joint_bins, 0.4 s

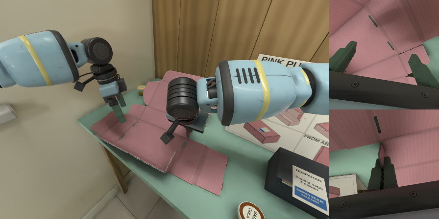R joints 138 18 -106 101 75 -87 112, 569 -90 59, 42 -24 -88, 49 87 0, 2. L joints 138 26 -104 69 115 -83 -36, 621 152 95, -5 -19 -98, 97 23 -9, 96. Torso joints 314. Base. Head 0 38. Camera 229 -1 407, 79 0 -62, 0 -100 0

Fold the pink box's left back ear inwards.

131 120 119 143 106 118 151 0 114 124 136 96 142 138 152 223 128 128 128 128 128 128
